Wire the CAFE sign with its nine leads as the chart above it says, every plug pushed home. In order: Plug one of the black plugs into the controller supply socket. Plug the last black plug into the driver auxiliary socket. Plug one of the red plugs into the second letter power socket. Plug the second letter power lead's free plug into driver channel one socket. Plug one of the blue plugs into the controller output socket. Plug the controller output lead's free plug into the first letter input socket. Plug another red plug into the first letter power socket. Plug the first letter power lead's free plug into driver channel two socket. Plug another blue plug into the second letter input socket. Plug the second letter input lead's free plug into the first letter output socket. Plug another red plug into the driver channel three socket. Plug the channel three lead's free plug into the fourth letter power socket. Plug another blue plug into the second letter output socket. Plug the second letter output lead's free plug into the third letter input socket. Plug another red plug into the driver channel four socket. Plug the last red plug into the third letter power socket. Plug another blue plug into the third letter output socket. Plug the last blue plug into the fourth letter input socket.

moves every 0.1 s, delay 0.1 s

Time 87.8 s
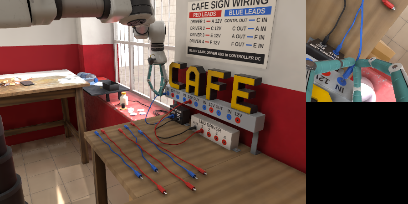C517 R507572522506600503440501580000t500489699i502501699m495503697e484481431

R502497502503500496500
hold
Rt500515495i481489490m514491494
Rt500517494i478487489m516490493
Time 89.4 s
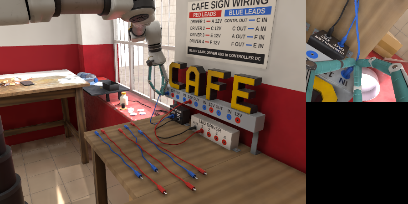C517 R510572524516598510440502580000t500490698i502501699m498502696e486479428

hold
hold
hold
R504497502i457476471m534479479
R499496498t500525489i469483481m524485487e503493495
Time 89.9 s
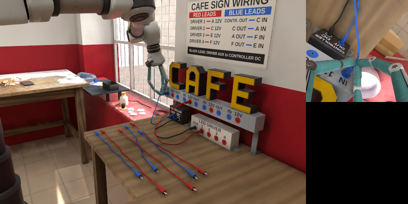C517 R510572524518598511440502580000t500490698i502501699m498502696e486478427

R496496497500501500500t500507497i493497494m503497498
R494494495498500503500t500494501i511507500m488506504
R489492493495500508500t500491501i515508500m487506504
R485489491492500512500t500490502i516507502m488506504
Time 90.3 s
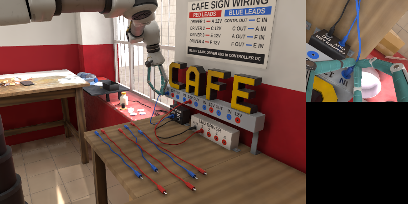C517 R509571523517598511440501580007t500488699i506505698m492505698e487476426

R487491493493500511500t500496501i507503501m495502501
Ri500501500
Rt500501500i498499500
hold
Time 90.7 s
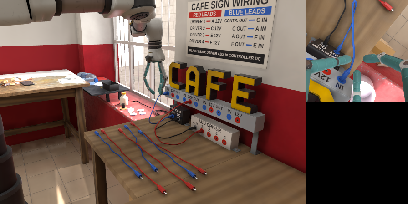C517 R505569520506600504440500580025t500481700i517510699m484509700e486477428

hold
hold
R490495494500497500500
R482492488500492500500
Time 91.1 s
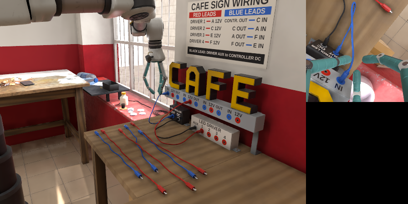C517 R505569520506600504440500580024t500481700i516509700m484509700e486477428

R472492479499480500500e513487480
R467496474498469500500e513488478
R466503472497460500500
R469510473496456500500
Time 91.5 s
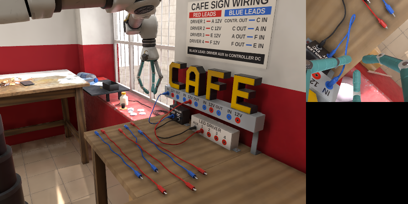C517 R495567513505600504419502559024t500481700i516509700m484509700e490473420

R473515475496455500500
R476518478497455501500e508507487
R478522479497455501500
R480525481497455501500
